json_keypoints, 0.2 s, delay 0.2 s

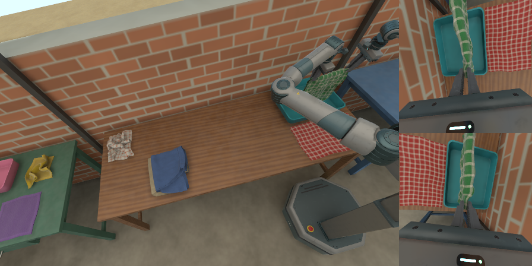R 640 -132 360, 20 14 -97, 98 -3 20, 11. L 640 100 359, 21 -14 -97, -98 -2 -21, 11. Base. Camera -113 903 1198, 56 -4 -83, -23 -97 -11
{"right": {"points": [615.5, -148.6, 476.4, 624.8, -131.6, 356.9, 655.0, -132.5, 363.1]}, "left": {"points": [615.4, 116.5, 475.4, 625.0, 99.7, 355.9, 655.4, 100.4, 362.3]}, "base": [0.0, 0.0, 0.000]}

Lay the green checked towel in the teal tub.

{"right": {"points": [637.6, -149.3, 418.4, 650.2, -132.2, 299.6, 674.7, -133.0, 304.8]}, "left": {"points": [637.6, 116.6, 418.0, 650.0, 99.8, 299.1, 675.5, 100.4, 304.6]}}
